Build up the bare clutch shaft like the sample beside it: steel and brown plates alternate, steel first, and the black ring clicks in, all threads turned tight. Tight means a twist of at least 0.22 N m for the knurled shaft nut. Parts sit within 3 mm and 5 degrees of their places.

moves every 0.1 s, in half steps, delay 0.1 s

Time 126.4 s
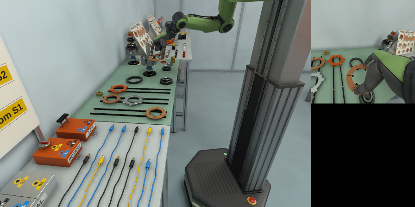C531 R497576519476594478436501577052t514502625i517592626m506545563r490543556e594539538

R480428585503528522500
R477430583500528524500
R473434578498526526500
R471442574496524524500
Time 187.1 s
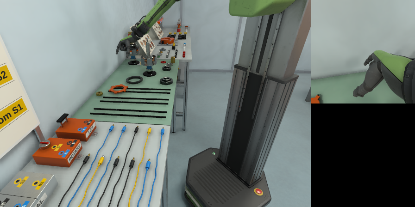C531 R438586556464588469424492565058t515497624i515597625m506544575r490540566e530499554

R502496434501536514500
R509492428501536510500
R513488421499536508500
R518484411496536504500
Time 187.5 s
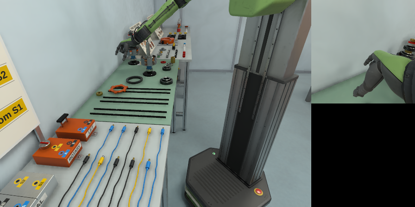C531 R438585543449584481445485582058t515497624i515597625m506544575r490540566e535509553

R524478403494534500500
R528474402492532495500
R532472404491526491500
R530476416491520491500
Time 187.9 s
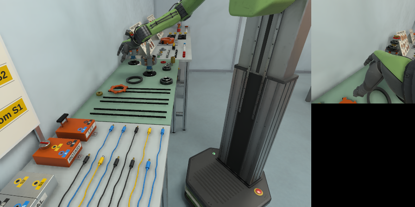C531 R442580524445583491466488593058t515497624i515597625m506544575r490540566e537527545

R524480437491514491500
R515486461494508494500
hold
R500500496
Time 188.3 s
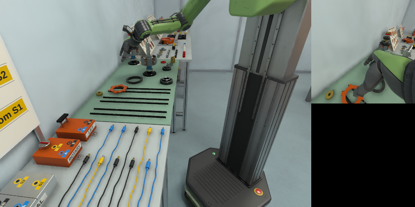C531 R447576510449586492476495597058t515497624i515597625m506544575r490540566e536537536

hold
hold
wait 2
R500508500e500506500
R500520500e500520500
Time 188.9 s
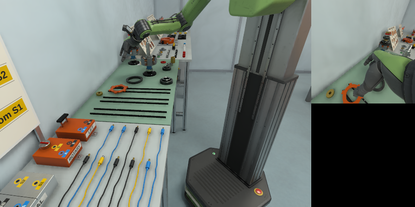C531 R447576510450586491476496597058t515497624i515597625m506544575r490540566e536537535

R500534500e500534500
R500546500e502542500
R500556500e502548498
R500556498e502550498
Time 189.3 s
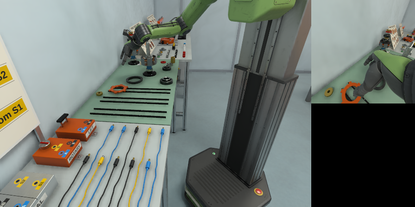C531 R447583510450586491476496597058t515497624i515597625m506544575r490540566e536543535

R500550498e502548498
R500548498e500548500
R500548498e500548500
R500548498e500548500
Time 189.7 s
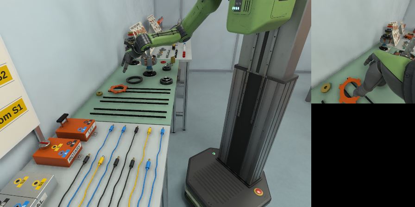C531 R447593510450586491476496597058t515497624i515597625m506544575r490540566e536554535

R500546498e500546500
R500548498e500546500
R500548498e500548500
R500542500e498546500
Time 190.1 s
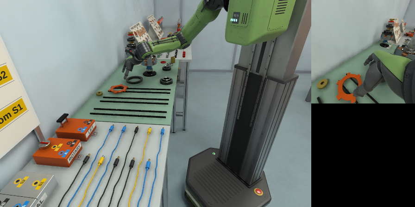C531 R447603510450586491476496597058t515497624i515597625m506544575r490540566e536564535

R500528500e498536502
R500514498e498520502
hold
hold
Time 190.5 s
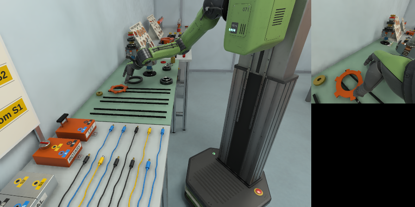C531 R447610510450586491476496597058t515497624i515597625m506544575r490540566e536571535

hold
hold
R480514495498492500500
R461530487496484498500
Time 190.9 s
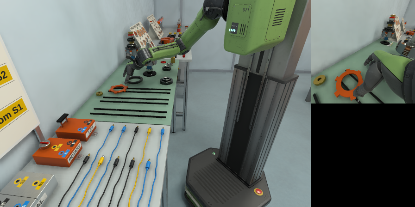C531 R447610510450586491476496597058t515497624i515597625m506544575r490540566e536571535

R453542483496480498500
R455544483496480498500
R469538488496486498500
R484528495
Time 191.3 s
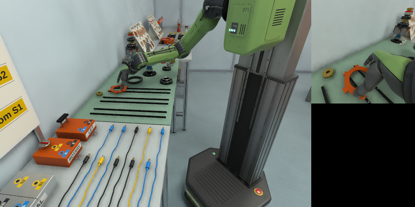C531 R438618506453587482463499593058t515497624i515597625m506544575r490540566e534575530

R494514498498498500500
hold
hold
Ri500500501
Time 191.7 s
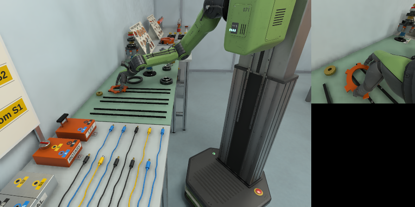C531 R437621506454586480461500592058t515497624i515597625m506544575r490540566e534577528

Rt500505500i500494501
Rt500513500i500487500
Ri500489500
R500504502t500501500i500498500
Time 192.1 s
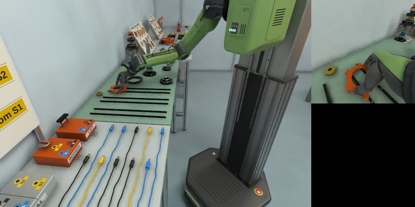C531 R437621506454586480461500592052t516501624i515593625m506544575r490540566e534577528

Rt500517500i500485501m500500498r500500499
Rt501534498i502468499m500500497r500500497
Rt502547493i503455494
Rm500500497r500500497
Rt502546492i503455493m500500497r500500497
Rm500500497
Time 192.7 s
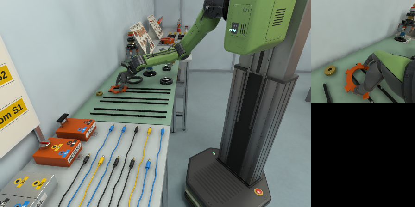C531 R437621506454586480461500592052t516502625i516593626m507544572r490540563e534577528

Rm500500497r500500497
R500500502
R500482500502502500500m500500497r500501497
R498458496504504502500
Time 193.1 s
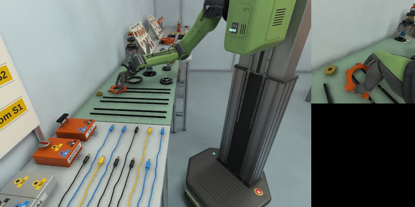C531 R437621505454586480461501592051t516503625i516593626m507544568r490540559e534577528

R498430476506498504500m500500497r500501498
R499416452506490504500
R498412432504482504500m500501497r500501499
R497414422504478504500
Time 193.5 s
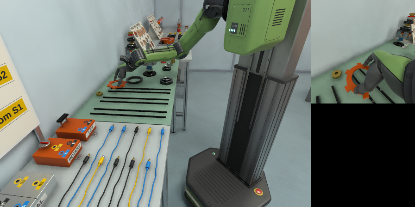C531 R436611502452586482461497592051t515503625i516593626m507544565r490541557e531575528

R497416416502476502500
R498418414502476502500
R498420412500476500500
R496422412500476498500
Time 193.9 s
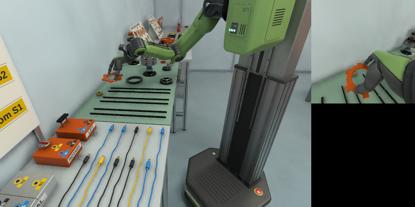C531 R436591484454585476445494584052t515503625i516593626m507545563r490542556e525577520

R494422409498476498500
R492424409498476498500
R494424407498474496500
R496424408496474494500
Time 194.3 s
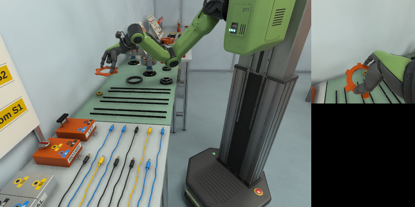C531 R435575466460586468432495573052t515503625i516593626m507545563r490542556e516579503

R498424408496474494500
R502428414496474496500
R505440430498476498500
R505456450498482498500
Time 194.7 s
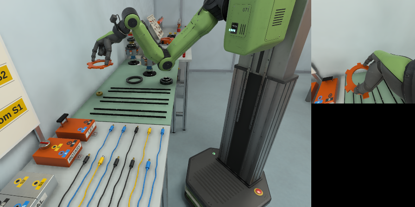C531 R434562449469587461421499561052t515503625i516593626m507545563r490542556e506575483

R504476474
R501490490
hold
hold
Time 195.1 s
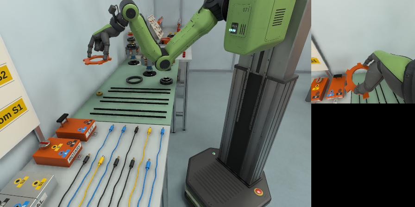C531 R435554440474587457415501553052t515503625i516593626m507545563r490542556e503572476

hold
R502500500
B500500498
B500500491
B500500479
B500500467
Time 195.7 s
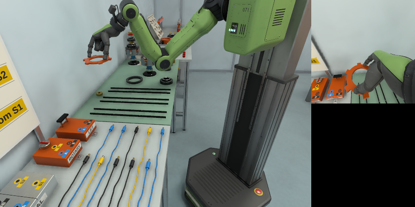C531 R435554441474587457416501554052t515503625i516593626m507545563r490542556e503572476

R500500504 B500500456
B500500447
R502498502500500500500 B500500438
R502498500 B500500431
